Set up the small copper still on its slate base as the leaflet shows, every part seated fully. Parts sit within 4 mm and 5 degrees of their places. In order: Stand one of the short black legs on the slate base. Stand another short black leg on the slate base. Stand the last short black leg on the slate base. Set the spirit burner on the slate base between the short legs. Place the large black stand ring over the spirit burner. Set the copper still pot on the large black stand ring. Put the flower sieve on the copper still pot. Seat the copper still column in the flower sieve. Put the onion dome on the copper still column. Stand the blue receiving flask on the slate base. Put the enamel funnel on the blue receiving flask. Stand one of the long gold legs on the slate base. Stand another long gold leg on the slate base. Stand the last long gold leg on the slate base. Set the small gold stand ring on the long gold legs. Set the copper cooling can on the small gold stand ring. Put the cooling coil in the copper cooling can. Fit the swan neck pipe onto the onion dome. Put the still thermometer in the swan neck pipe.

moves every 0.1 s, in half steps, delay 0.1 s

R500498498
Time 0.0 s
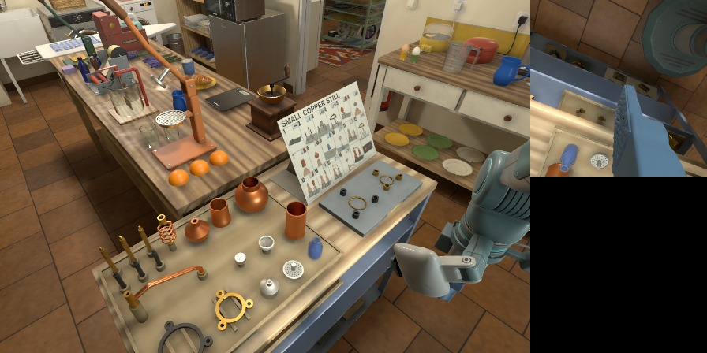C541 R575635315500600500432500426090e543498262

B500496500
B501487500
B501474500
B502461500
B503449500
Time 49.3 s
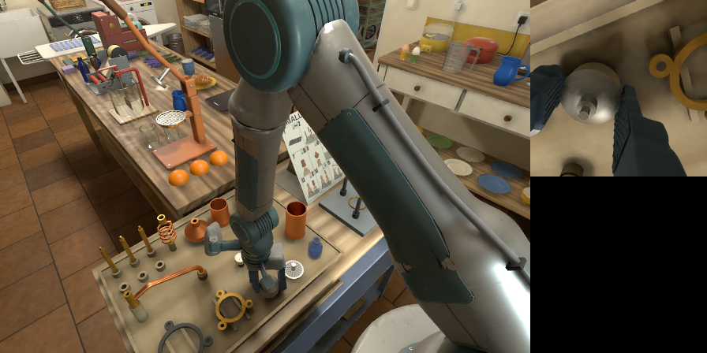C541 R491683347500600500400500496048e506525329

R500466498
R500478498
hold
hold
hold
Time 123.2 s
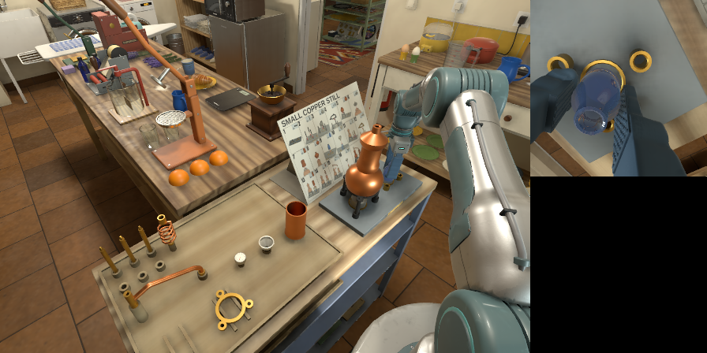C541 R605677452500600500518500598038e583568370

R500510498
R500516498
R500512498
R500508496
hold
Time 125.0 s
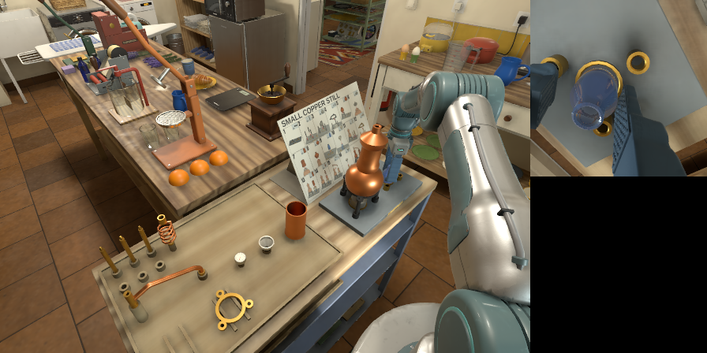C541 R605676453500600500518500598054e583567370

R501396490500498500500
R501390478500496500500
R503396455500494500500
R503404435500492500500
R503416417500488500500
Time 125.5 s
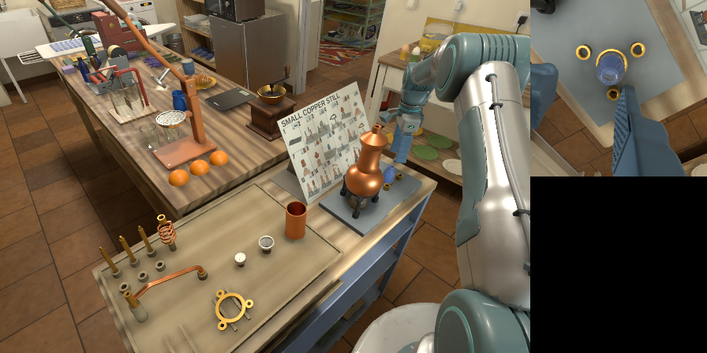C541 R605651447501600501515499599054e582544361

R500428407498484500500
R497440400498482500503
R490450396498480500500
R484458393498478502500
R476464392498476502500
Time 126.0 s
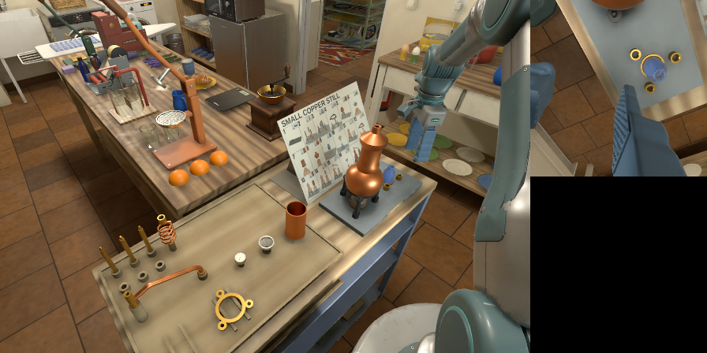C541 R604636423501600501500499600057e580519343

R468470393498474500500
R456476394498472500500
R443484402498468500500
R429490409498466500500
R417496423498466500500
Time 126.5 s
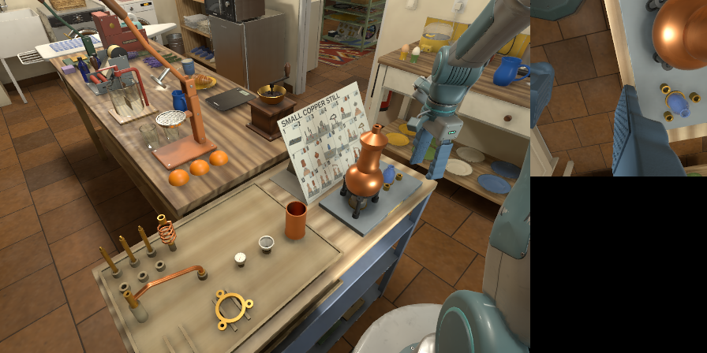C541 R593630398500600501475499597057e572504324

R406502434498466500500
R398508449498466500500
R393514460498466502500
R392516472498466502500
R391520480498468502500
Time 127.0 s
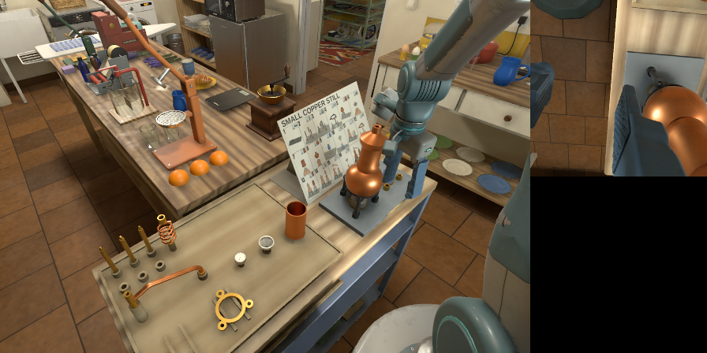C541 R568632385501600501447500585057e561499318

R390522486498468502500
R388526491500470502500
R388530493500470502500
R391532494500472502500
R391534498500472502500
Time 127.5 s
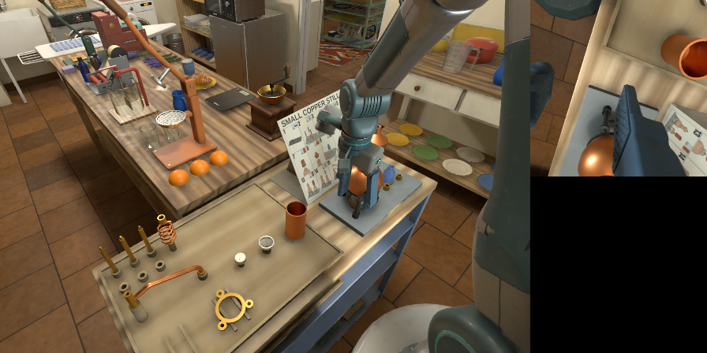C541 R540639382501600500426500567057e549502322

R391536500500472502500
R393540498500472502500
R395544496500472504500
R397548496500472504500
R401554493500472502500
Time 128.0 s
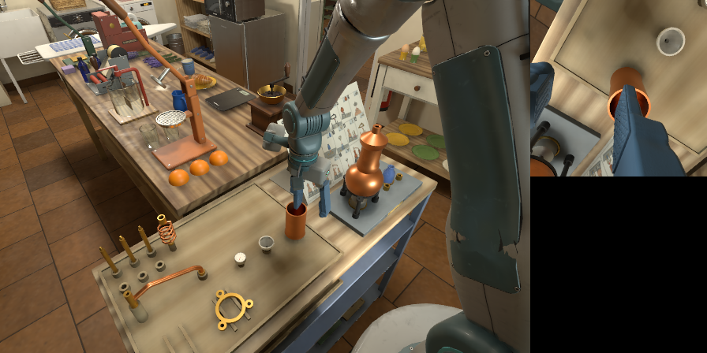C541 R513649382501600500412500547057e534510329

R404562491500474502500
R412570488500476502500
R430574488500480502500
R452572489500486502500
R473560495
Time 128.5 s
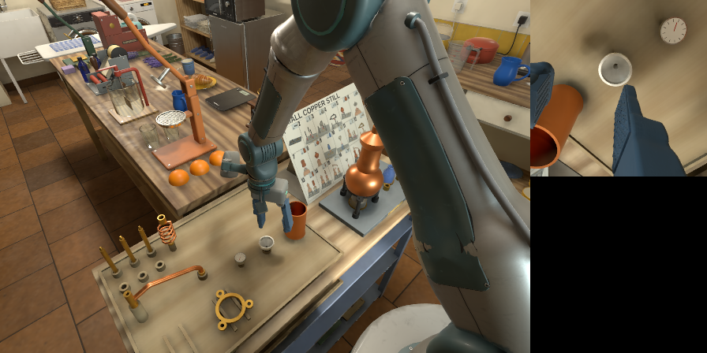C541 R492666380501600500404501528057e518523336

R490544497
R498526498
R500512498
hold
R500498498
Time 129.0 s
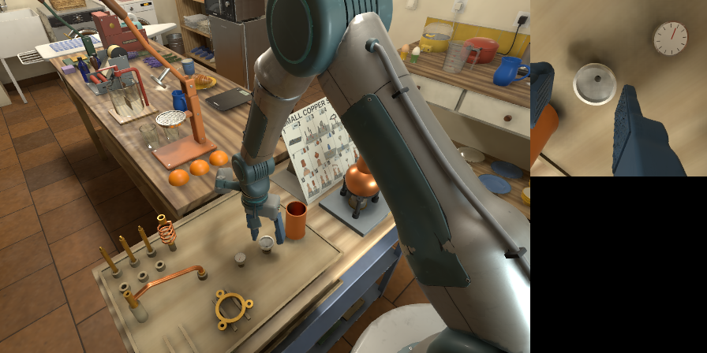C541 R490675379500600500404500527057e515527339

hold
R502506498
R502520498
R502534498
R502544498
R502542498
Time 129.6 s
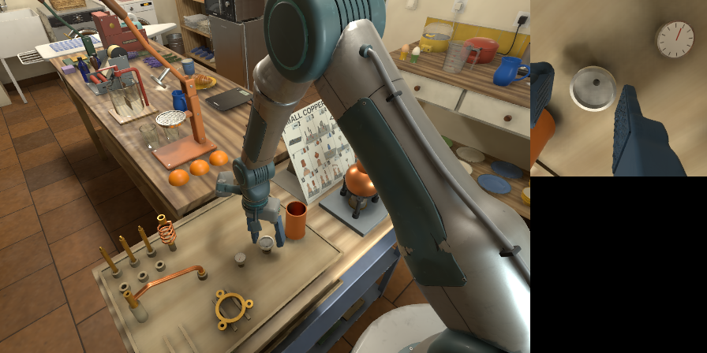C541 R490680379500600500404500527057e514532342

R502532498
R502518498
R504506496
hold
R504496498
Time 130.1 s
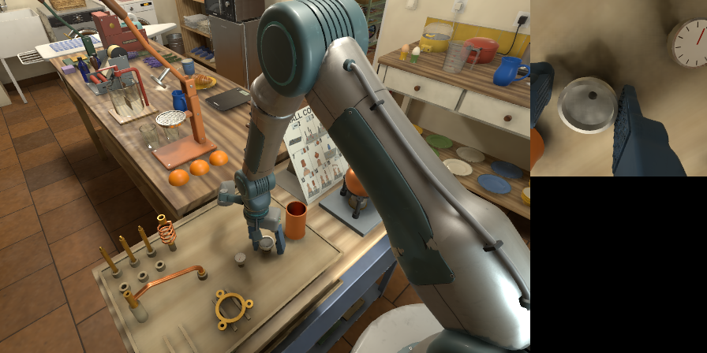C541 R490686379500600500404500527057e513536344

hold
R502498498500498500460
R500498498500498500460
R500498498500500500460
R500498498500500500460
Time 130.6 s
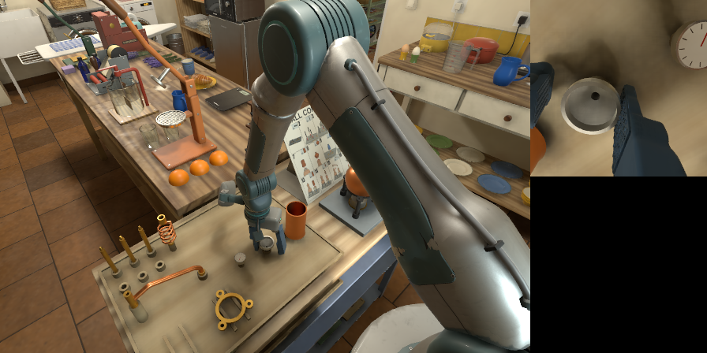C541 R491686379500600500403500526045e513536345

R500498498502500500460
hold
R500492498
R500484498
R500472498
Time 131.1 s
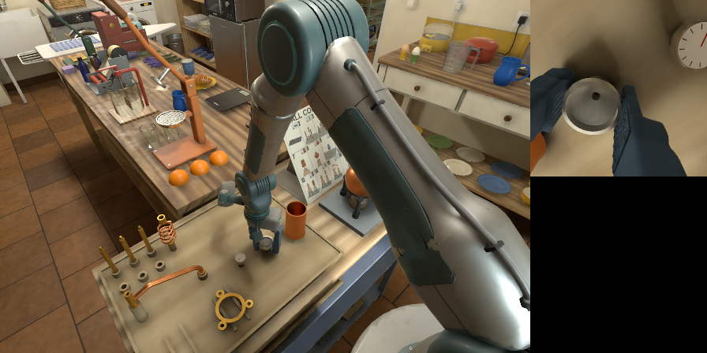C541 R491686379500600500403500526039e513535344

R500462498
R500460498
R502468496498500500500
R502478498
hold
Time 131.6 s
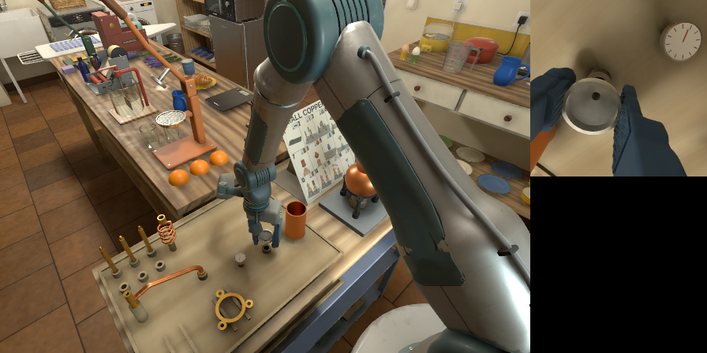C541 R491678379500600500403500526039e515529341

R500496498
hold
hold
R502476498
R502454500
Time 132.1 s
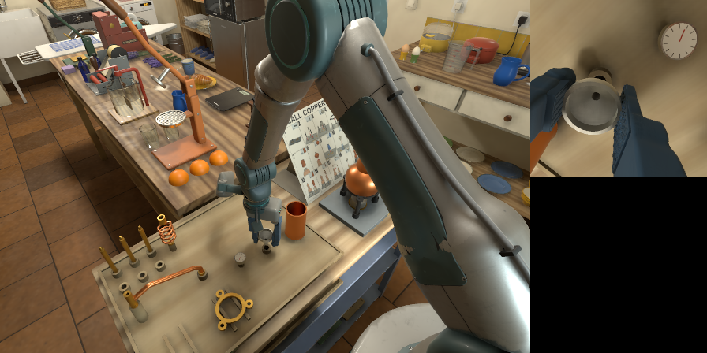C541 R490677379500600500403500526039e516528340

R509424507
R518410516
R532404535
R546410549
R554422564
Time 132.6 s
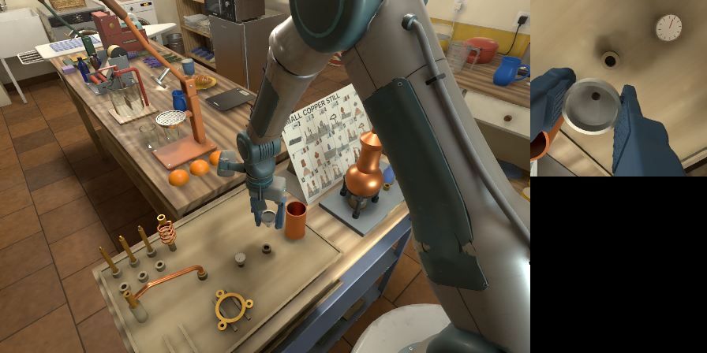C541 R496655386499600500403499526039e526516334

R557432574
R555442580
R556448584
R558454586
R560460588
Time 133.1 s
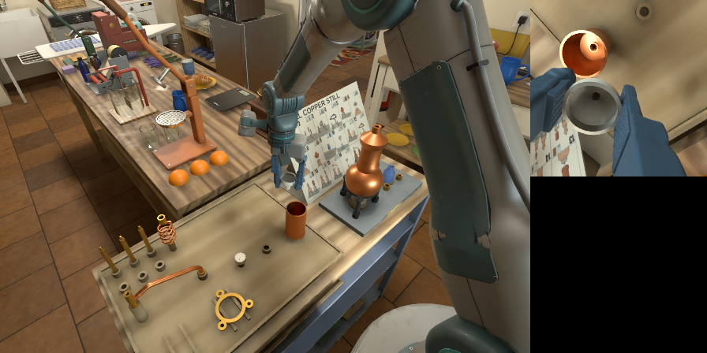C541 R511641407499600499403500526039e536516338

R560464588
R562468588
R564472589
R568476587
R572482584
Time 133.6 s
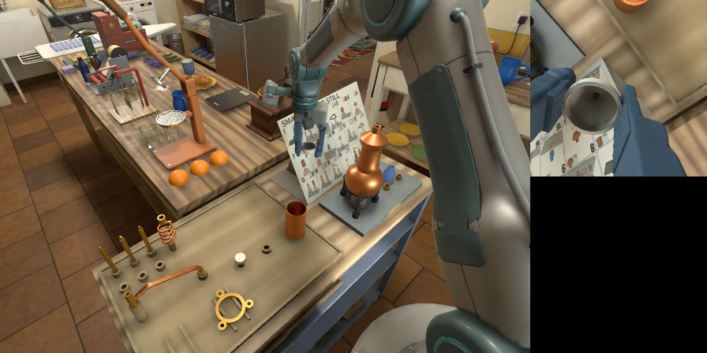C541 R526634428500600499403500526039e544524348

R577486580
R585490573
R592494566
R597500555
R602506545
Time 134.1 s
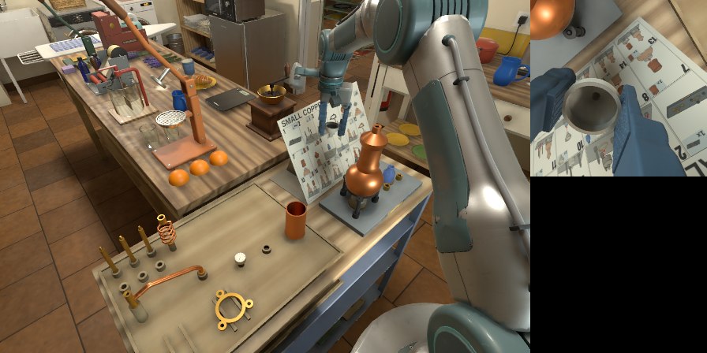C541 R547632448499600499403500526039e554537359

R606514530
R609520518
R609528506
R608534496
R603544484
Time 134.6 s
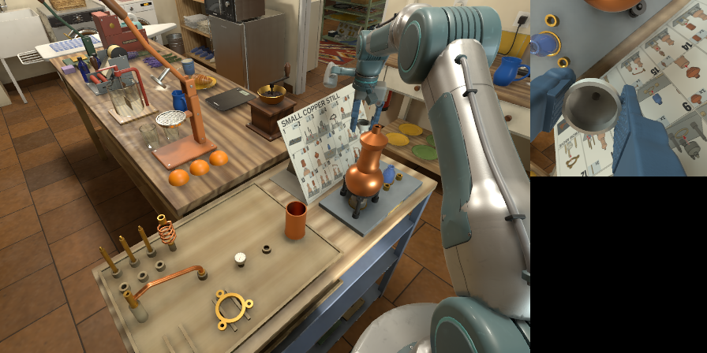C541 R574638454499600499403499526039e568545364

R596552479
R586564476
R572574476
R550578480
R529570487
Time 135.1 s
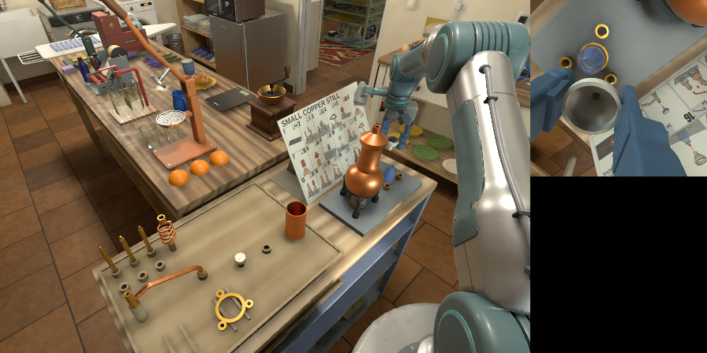C541 R596654449499600499403499526039e579551365

R511554493
R504536496
R500514496
R500502496
hold
